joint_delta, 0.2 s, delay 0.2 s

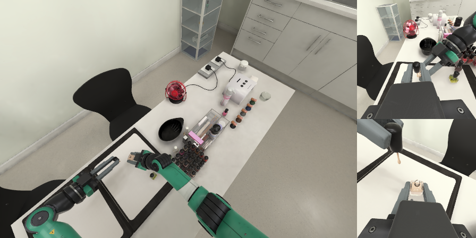R joints -31 34 44 34 -36 -46, 460 176 73, 41 65 -64, 84 -54 0, 29. L joints 33 16 88 -116 90 106, 436 220 178, 58 -69 -43, -77 -64 0, 17. Torso joints 286. Base. Camera 261 -18 763, 44 -13 -89, -28 -96 0

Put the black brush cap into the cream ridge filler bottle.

R508545419522538476471 L421533419490408493483 B500500500
